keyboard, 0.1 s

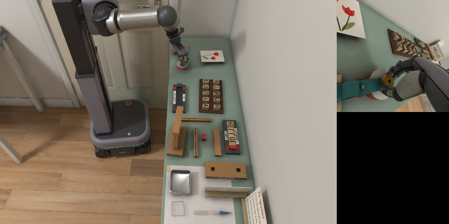R 78 1023 1174, -1 100 0, 61 0 -79, 19, tips 13 24 104, 20 55 105, 6 56 105, -8 36 47. Base. Camera 1075, 0 79 62, 100 0 0

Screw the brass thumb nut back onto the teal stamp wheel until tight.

> d1 e12 x15
